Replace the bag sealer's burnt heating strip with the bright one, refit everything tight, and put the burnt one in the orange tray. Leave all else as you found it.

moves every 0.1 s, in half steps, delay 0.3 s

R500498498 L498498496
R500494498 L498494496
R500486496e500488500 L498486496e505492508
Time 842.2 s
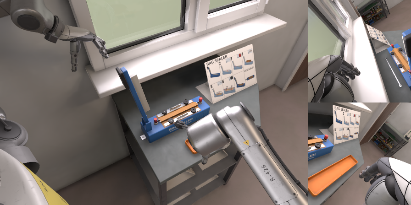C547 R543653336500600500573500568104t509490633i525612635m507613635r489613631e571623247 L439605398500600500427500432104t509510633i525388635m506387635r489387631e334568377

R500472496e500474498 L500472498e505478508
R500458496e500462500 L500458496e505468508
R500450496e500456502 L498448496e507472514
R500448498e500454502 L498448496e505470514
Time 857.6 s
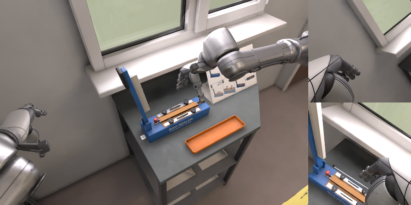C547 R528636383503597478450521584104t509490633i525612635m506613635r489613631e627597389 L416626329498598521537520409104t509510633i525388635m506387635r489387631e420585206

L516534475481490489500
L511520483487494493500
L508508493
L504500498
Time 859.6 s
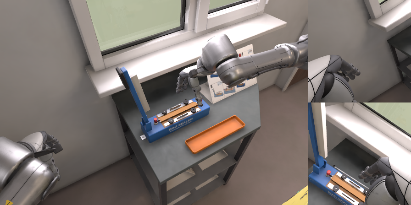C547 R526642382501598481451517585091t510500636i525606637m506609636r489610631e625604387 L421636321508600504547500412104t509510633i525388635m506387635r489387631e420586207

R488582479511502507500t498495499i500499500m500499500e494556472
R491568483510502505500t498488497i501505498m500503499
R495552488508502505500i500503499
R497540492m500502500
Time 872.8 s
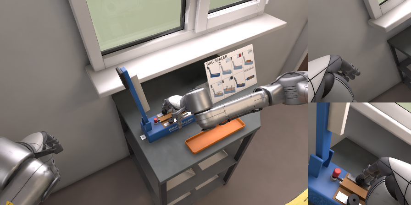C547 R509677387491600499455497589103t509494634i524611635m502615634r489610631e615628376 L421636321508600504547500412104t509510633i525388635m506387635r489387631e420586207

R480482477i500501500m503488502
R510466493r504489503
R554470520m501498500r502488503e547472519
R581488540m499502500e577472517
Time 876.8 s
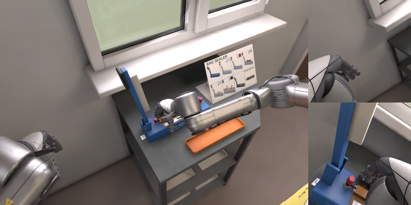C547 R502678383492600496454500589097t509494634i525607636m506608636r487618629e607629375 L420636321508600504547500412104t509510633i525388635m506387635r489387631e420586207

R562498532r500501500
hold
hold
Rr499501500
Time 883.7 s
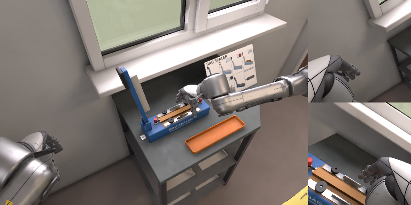C547 R532671399492600495453500588099t509494634i525608636m507609635r489609631e640619377 L421636321508600504547500412104t509510633i525388635m506387635r489387631e420586207

R517508507
R508508503
hold
hold
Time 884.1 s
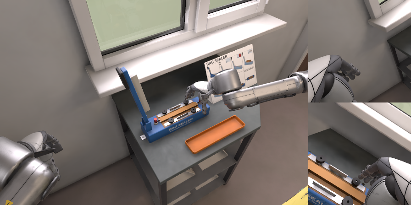C547 R540673403492600495453500588099t509494634i525608636m507609635r489609631e646616376 L421636321508600504547500412104t509510633i525388635m506387635r489387631e420586207

hold
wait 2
R500498498
hold
hold
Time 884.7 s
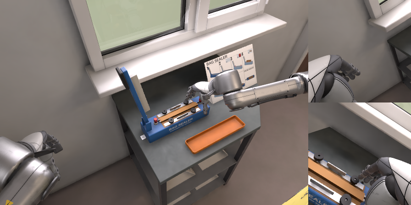C547 R541674403492600495453500588099t509494634i525608636m507609635r489609631e646616376 L421636321508600504547500412104t509510633i525388635m506387635r489387631e420586207

hold
R502522498
R500540496
R485532489502498500500
R473520482
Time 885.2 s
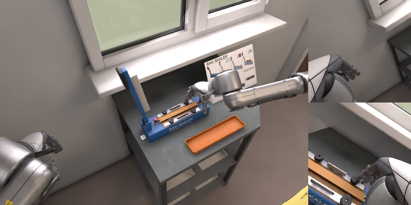C547 R540674403492600496453500588099t509494634i525608636m507609635r489609631e645617376 L421636321508600504547500412104t509510633i525388635m506387635r489387631e420586207

R460518479
R456514475i503496501
R454514469i503496501m503496501e455514509
R460508471i501498501m504489503e459506511
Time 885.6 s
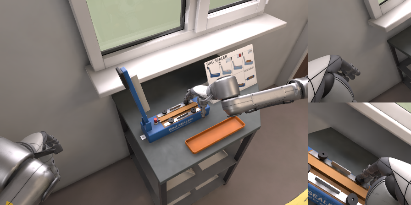C547 R536677401491600499454496589102t509494634i523611635m503612634r489609631e641622374 L421636321508600504547500412104t509510633i525388635m506387635r489387631e420586208

R481488479m502489502
R510468495i500499500m501497500r503488503
R551470518m500499500r502489502
R581488536r500495501
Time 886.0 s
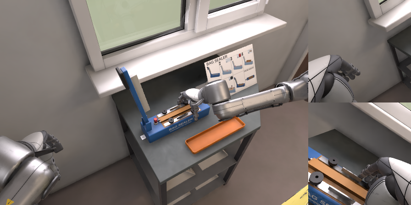C547 R528679398492600498453498588099t509494634i525610635m506608635r487618629e634624376 L420636321508600504547500412104t509510633i525388635m506387635r489387631e420586207

R562516532m500502500r500501500
R523532512m500501500r499503500
R487524493m500501500e484514499
R471520482i499501500e466516504
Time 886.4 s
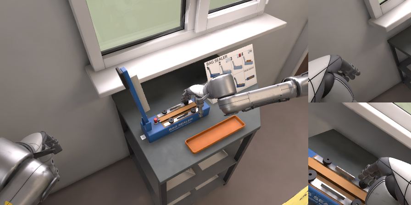C547 R539675402492600497452499588098t509494634i525608635m507607635r489606632e645619375 L421636321508600504547500412104t509510633i525388635m506387635r489387631e420586207

R460518479e456518505
R458516475i501497501e452518505
R454514469m503496501
R458510471i501498501m504490502
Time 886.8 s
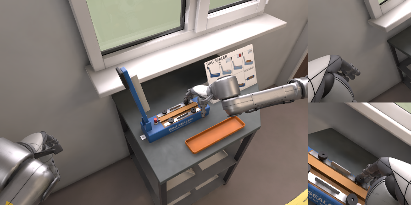C547 R537677402491600499453497588101t509494634i523611635m504611635r489609632e642621374 L421636321508600504547500412104t509510633i525388635m506387635r489387631e419586208

R478490477i501500500m503488502r503494501
R508468493m502496500r504489502
R551470518i500499500m501500500r502488502
R581488536498500500500m500501500e570460499
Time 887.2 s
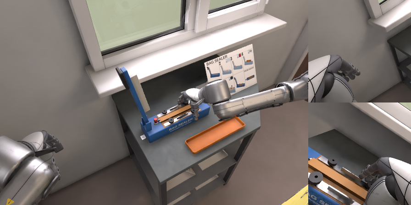C547 R529679398492600498453498588099t509494634i525609635m506609635r487618629e634624375 L420636322508600504547500412104t509510633i525388635m506387635r489387631e420586207

R562514532m499502500r499500500e550478494
R521530513r499503500e514504493
R485526493
R471520482
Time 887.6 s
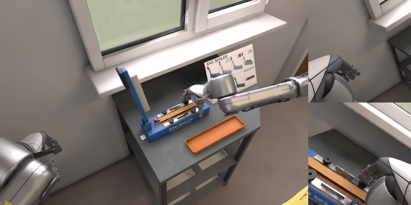C547 R539675402492600496453500588098t509494634i525608635m507608635r490606631e645618375 L421636321508600504547500412104t509510633i525388635m506387635r489387631e420586207

R462518479
R458516475
R454514469i502497501m503496501
R456510469i501498501m504490503
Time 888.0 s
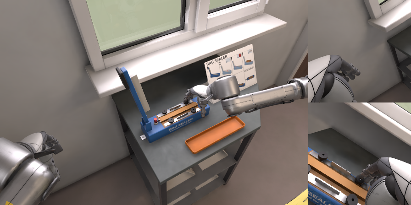C547 R537677402491600499453497588101t509494634i523611634m504611635r489609631e642622374 L421636321508600504547500412104t509510633i525388635m506387635r489387631e419586208

R478490477i501500500m503488502
R508470493m502496501r504489503e505476514
R551470518i500499500m501500500r502488503e545460509
R581490536m499502500e570460499
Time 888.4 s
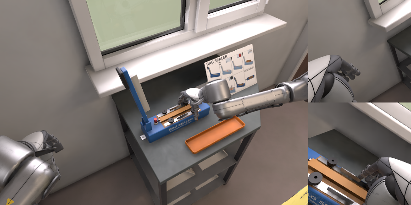C547 R529679398492600497453499588099t509494634i525609635m506609636r487618629e634625375 L420636321508600504547500412104t509510633i525388635m506387635r489387631e420586207

R562516532i499500500r499500500
R521530513r499503499
R485524493
R471520482
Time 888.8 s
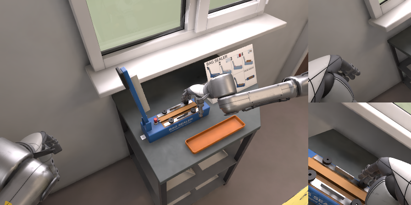C547 R540675402492600496453500588098t509494634i525608635m507608636r490606632e645618375 L421636321508600504547500412104t509510633i525388635m506387635r489387631e420586207

R460518479
R458516475
R454516469i503498501m503496501
R458510469m504489502
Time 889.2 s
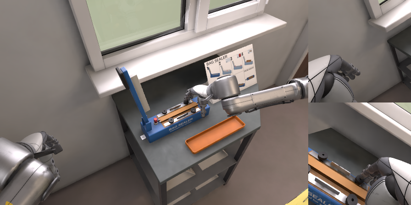C547 R537677402491600499453497588101t509494634i523610635m504611635r489609631e642622374 L421636321508600504547500412104t509510633i525388635m506387635r489387631e419586208

R476488478m504487502e477494512
R506468494i500499500m502496500r504489503e503476514
R551470518m500501500r502488503e545464507
R581486536e570462497
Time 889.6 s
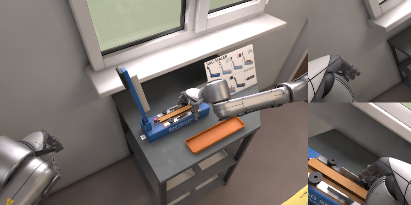C547 R529679398492600497453499588099t509494634i525609635m506608635r486618629e634625375 L421636322508600504547500412104t509510633i525388635m506387635r489387631e420586207

R562496530m499502500r499500500e552472496
R525500512r499503499
hold
hold
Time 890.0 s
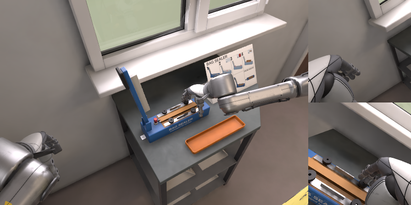C547 R539674402492600496453500588098t509494634i525608635m507608636r489606632e645618375 L421636321508600504547500412104t509510633i525388635m506387635r489387631e420586207

hold
hold
R502516500
R498532498
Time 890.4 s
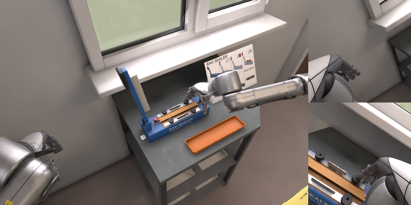C547 R540674403492600496452500588098t509494634i525608635m506608635r489609631e646618375 L421636321508600504547500412104t509510633i525388635m506387635r489387631e420586207

R485526491
R473520482i499500500
R462518479
R458516475
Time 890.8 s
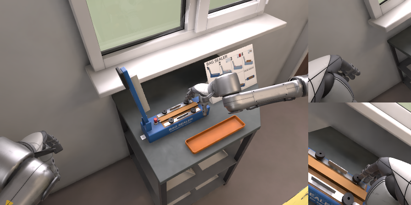C547 R540676403491600497453498588099t509494634i525609635m506609635r488609631e645620374 L421636321508600504547500412104t509510633i525388635m506387635r489387631e420586207

R456516469i503498501m503496501e454514507
R458510469m504490502
R478488477m503488502r503494502
R510468493i500499500m502497500r504489503
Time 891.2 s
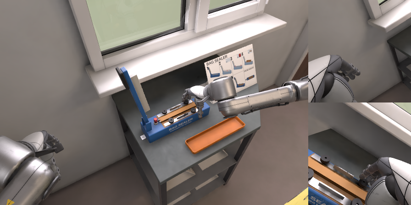C547 R533678400491600499454497589104t509494634i524609635m503619633r487611630e637624374 L421636321508600504547500412104t509510633i525388635m506387635r489387631e420586207

R552470520m501500500r502488503
R581488538r500494501
R562514532m499502500r499500500e552478492
R523532510r499503500e516502493
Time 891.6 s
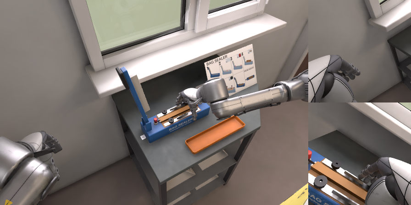C547 R532675399493600496453500588097t509494634i525608635m507607635r489608632e638622376 L420636321508600504547500412104t509510633i525388635m506387635r489387631e420586207

R485524493i500501500e484516497
R471520482i499501500e468522500
R462518479e458522503
R458518475m502498500e454520505
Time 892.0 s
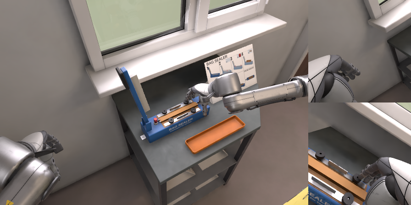C547 R539676402491600498452498588100t509494634i525610635m506609635r489609632e645620374 L421636321508600504547500412104t509510633i525388635m506387635r489387631e420586207

R454516469m503495501
R456512469i501499501m504489503
R466502470m503488502r503494501
R480490477i500499500m501497501r504489502
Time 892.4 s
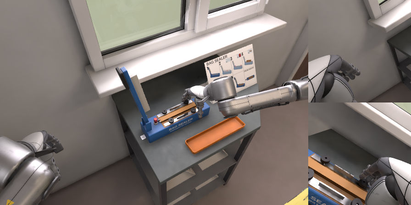C547 R532678400491600499454497589103t509494634i524609635m505617634r486615630e637624374 L421636322508600504547500412104t509510633i525388635m506387635r489387631e419586207

R495478488m501499500r502491501
R510472501r500498500
R531478514r499501500
R550488525r499502500
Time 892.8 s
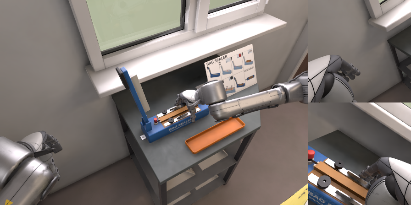C547 R527677396492600496453500588099t509494634i525609635m507609636r489607631e632625375 L421636321508600504547500412104t509510633i525388635m506387635r489387631e420586207

R562496532m499501500r500502500e556470500
R560502530e554470498
R541518519
R514530505
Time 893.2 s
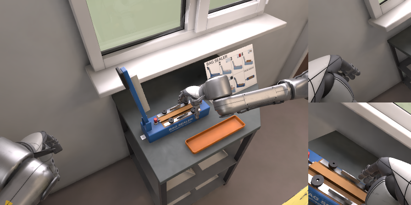C547 R534674399492600496453500588098t509494634i525608635m507608635r489608631e641620375 L421636321508600504547500412104t509510633i525388635m506387635r489387631e420586207

R485524491
R471520482
R460516479
R458512473i502494502m502500500
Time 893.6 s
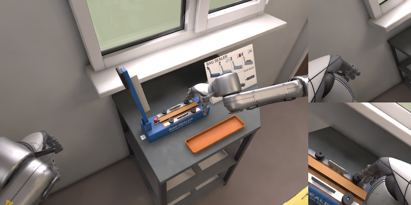C547 R539677402491600497453498588100t509494634i524612634m506609635r489609631e645620374 L421636321508600504547500412104t509510633i525388635m506387635r489387631e420586207

R456512469m503496501
R460506471m504488502
R474500476i500499500m502490501r502493502
Rm502496500r501490502
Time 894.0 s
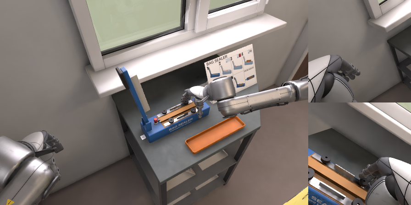C547 R533678400492600498454498589103t509494634i525608636m505618634r487613631e637625374 L421636322508600504547500412104t509510633i525388635m506387635r489387631e420586207

Rr500491502
Rr499493501
Ri500497501
R502498496r497497501
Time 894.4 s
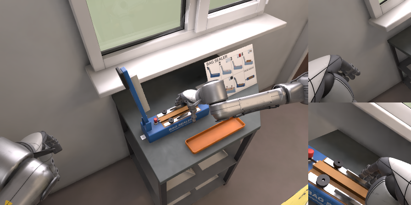C547 R528679397492600496452499588100t509494634i525610635m507610635r491609631e634626374 L421636321508600504547500412104t509510633i525388635m506387635r489387631e420586207

R495496492i500496501e490496505
R491490489
R493478490m500495501r498500500
R501470492r499502499
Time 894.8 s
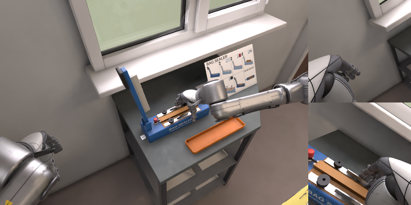C547 R527679397492600496452500588100t509494634i525610635m507610635r490607632e633626374 L421636321508600504547500412104t509510633i525388635m506387635r489387631e420586207

R514470493r501503499
R533478490i500501500m499500500r501503499
R557486484i500502500m499503500r501502500
R571492483m499503499
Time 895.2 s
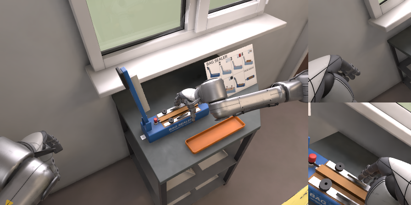C547 R527674395492600496452500588096t509494634i525606636m507605636r488607632e633624376 L421636321508600504547500412104t509510633i525388635m506387635r489387631e420586207

R571496481e565480487
R561500484
R545504487m500501500
R532508492
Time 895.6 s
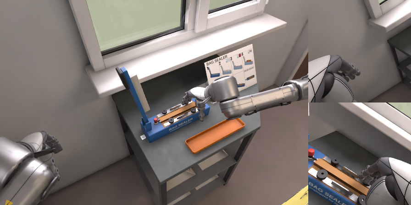C547 R538672392492600496453500588098t509494634i525608636m506608635r489609631e646621373 L421636321508600504547500412104t509510633i525388635m506387635r489387631e420586207

R518510495
R510508497
hold
hold
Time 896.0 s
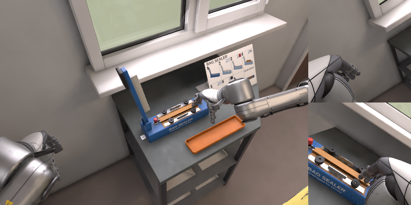C547 R547673390492600496452500588099t509494634i525608636m506609635r489609631e653620371 L421636321508600504547500412104t509510633i525388635m506387635r489387631e420586207

hold
R502520498
R498540498
R485532491
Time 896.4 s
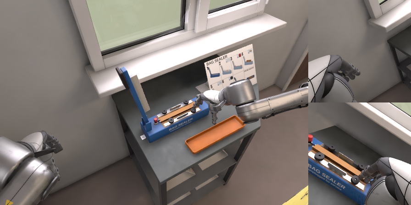C547 R547674390492600496453500588099t509494634i525608636m506609635r489609631e653620370 L421636321508600504547500412104t509510633i525388635m506387635r489387631e420586207

R473520482
R462518479496500498500e456522507
R456516475
R454516469i503496500m503496501
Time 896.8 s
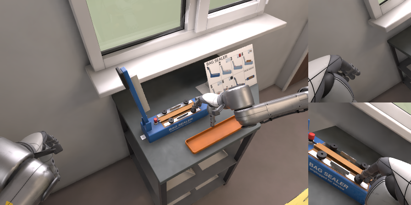C547 R545677389491600498453497588101t509494634i522612635m505609635r489609631e650624368 L421636321508600504547500412104t509510633i525388635m506387635r489387631e420586207

R460508471i501498500m504489503
R480488477m504489502r503493501
R505472492m502497500r506490502
R549476519m501501500r504488503
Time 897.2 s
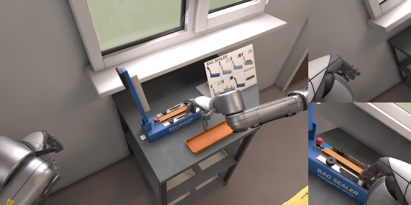C547 R537679385492600499454497589099t509494634i525608635m505610635r483617629e642629369 L421636322508600504547500412104t509510633i525388635m506387635r489387631e420586207

R579488539m500502500r501495501e576448499
R564514532i500501500m499502500r499501500e558466494
R525530512
R487526493r499503500
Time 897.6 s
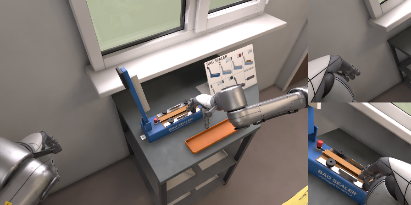C547 R546675389492600496453499588098t509494634i525608635m507608636r490606632e650623370 L421636321508600504547500412104t509510633i525388635m506387635r489387631e420586207

R471520482
R460518479i500498501
R456514475i502497501
R454514471i502497501m503495501
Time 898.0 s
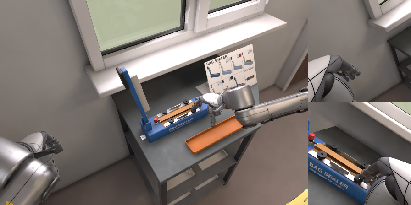C547 R544677388490600499454496589101t509494634i523611635m503611635r489610631e651624368 L421636321508600504547500412104t509510633i525388635m506387635r489387631e420586207

R458510471m504489502
R478490477i501500500m504488502r503494501e475496512
R505472492i501500500m502497501r504490502
R549474519i500499500m501501500r504488503
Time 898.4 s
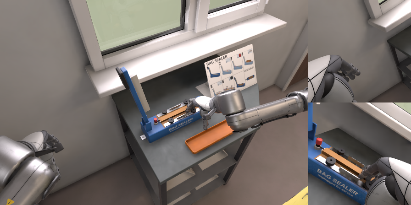C547 R536678385492600498454498589098t509494634i525609636m506608635r484618629e642629369 L421636321508600504547500412104t509510633i525388635m506387635r489387631e420586207

R579488539i499500500m499502500r501495501
R562514532r500501500
R523530510
R487524493e484516499
